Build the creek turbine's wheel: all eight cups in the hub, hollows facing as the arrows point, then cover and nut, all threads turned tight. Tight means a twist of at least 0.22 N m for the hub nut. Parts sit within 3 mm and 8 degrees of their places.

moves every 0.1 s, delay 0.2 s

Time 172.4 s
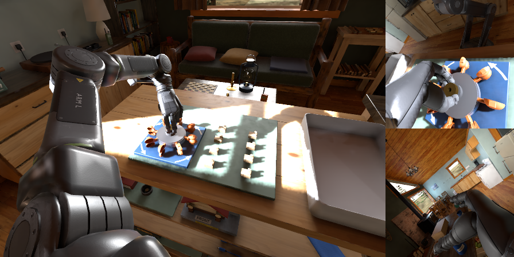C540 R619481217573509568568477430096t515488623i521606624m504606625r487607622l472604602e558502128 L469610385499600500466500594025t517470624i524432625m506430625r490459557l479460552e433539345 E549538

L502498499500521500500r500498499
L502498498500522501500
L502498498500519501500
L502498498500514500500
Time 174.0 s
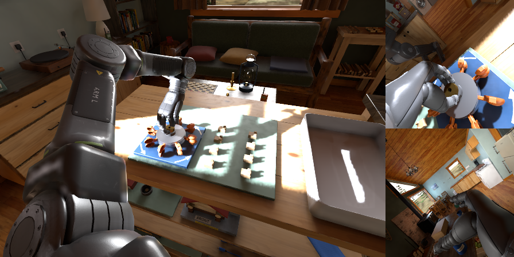C540 R620481217573509568568477430096t515488623i521606624m504606625r487607622l472604602e558502127 L470610385500600501553499585025t516471624i524433624m506430625r490457556l478458551e444534347 E549538

L500498497500505500500
hold
hold
L501498499
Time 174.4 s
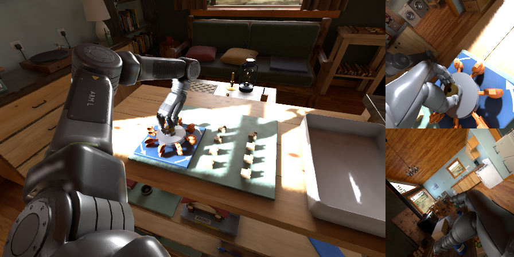C540 R620482217573509568568477430096t515488623i521606624m504606625r487607622l472604602e558502127 L470610385500600501561499579025t516471624i524433624m506430625r490457556l478458551e442539348 E549538

Lt497471488m500514495
hold
hold
L500498497500492500500t498478492i499507498m500511496
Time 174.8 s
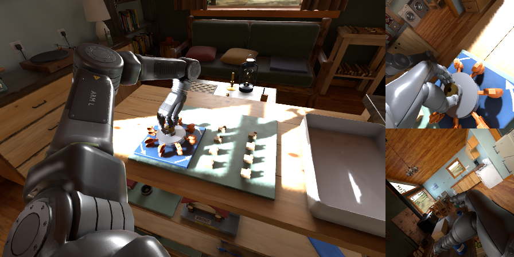C540 R620482217573509568568477430096t515488623i521606624m504606625r487607622l472604602e558502127 L470610385500600501561500579025t515471624i524432624m506429625r490457556l478458551e442539348 E549538

L500498496500482500500t500492498i499502500m500504499e500496499
L500498496500469500500t501500500i500499500m499500500e501493499
L500498497501458500500t501500500i500498500m499499500e493498498
L499498498501452500500t501500500i500498500m500497500
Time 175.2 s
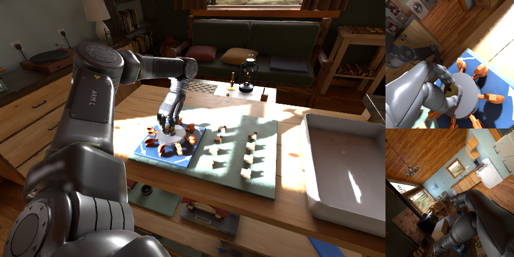C540 R620482217573509568568477430096t515488623i521606624m504606625r487607622l472604602e558502128 L470610385499600501533500594029t515474624i525431625m506429625r490457556l478458551e443537348 E549538

L498499500500451500500t501500500i500498500m500497500
L498499500500451500500t501500499i500497500m500497500
L499499500500451500500t502500499i500499500m500499500
L499499499500451500500t501500499i500501500m500502500
